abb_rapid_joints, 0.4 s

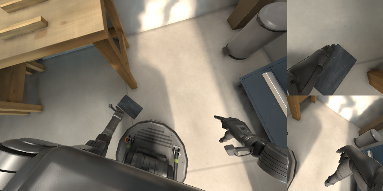R joints 29 94 -61 144 5 -44 81, 307 -298 462, -19 0 -98, 97 18 -19, 72, tips 15 -12 123, 15 106 124, 6 44 75, -10 40 66, -22 38 60. L joints 10 7 3 54 -17 -18 157, 329 341 93, 71 -21 -67, 41 -65 63, 30, tips 56 -104 75, 27 -143 97, 4 -153 102, -17 -145 97, -39 -123 85. Torso joints 25. Base. Head 15 50. Camera 286 19 1011, 19 17 -97, 23 -97 -12
T_ROB_R: MoveAbsJ [28.6,94.1,-61.5,143.8,4.9,-44.0,80.7], vmax, fine, tool0;
T_ROB_R: g_MoveTo 71.7;
T_ROB_R: Set_thumb [15.1,-11.9,123.1];
T_ROB_R: Set_index [15.1,105.9,123.6];
T_ROB_R: Set_middle [6.1,43.6,74.5];
T_ROB_R: Set_ring [-10.1,40.4,65.9];
T_ROB_R: Set_little [-21.5,38.5,59.7];
T_ROB_L: MoveAbsJ [10.3,7.3,3.0,53.7,-17.4,-18.4,156.8], vmax, fine, tool0;
T_ROB_L: g_MoveTo 29.7;
T_ROB_L: Set_thumb [55.7,-103.6,74.6];
T_ROB_L: Set_index [27.1,-143.3,96.9];
T_ROB_L: Set_middle [4.0,-153.3,101.9];
T_ROB_L: Set_ring [-17.4,-144.9,97.3];
T_ROB_L: Set_little [-39.5,-123.2,85.0];
Set_torso [24.6];
Set_base [0.0,0.0,0.0];
Set_head [14.9,50.0];

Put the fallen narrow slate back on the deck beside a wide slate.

T_ROB_R: MoveAbsJ [28.6,94.1,-61.5,143.8,4.8,-44.0,80.7], vmax, fine, tool0;
T_ROB_R: g_MoveTo 71.4;
T_ROB_R: Set_thumb [14.8,-11.5,123.1];
T_ROB_R: Set_index [15.2,106.0,123.6];
T_ROB_R: Set_middle [6.2,43.3,74.0];
T_ROB_R: Set_ring [-10.1,40.5,65.8];
T_ROB_R: Set_little [-21.3,38.5,59.7];
T_ROB_L: MoveAbsJ [14.6,4.6,8.7,45.0,-20.7,-13.5,153.6], vmax, fine, tool0;
T_ROB_L: g_MoveTo 29.3;
T_ROB_L: Set_thumb [56.3,-103.5,74.8];
T_ROB_L: Set_index [26.6,-142.9,97.4];
T_ROB_L: Set_middle [4.0,-152.9,102.2];
T_ROB_L: Set_ring [-17.4,-144.6,97.5];
T_ROB_L: Set_little [-39.5,-123.3,84.8];
Set_base [-0.1,0.2,0.0];
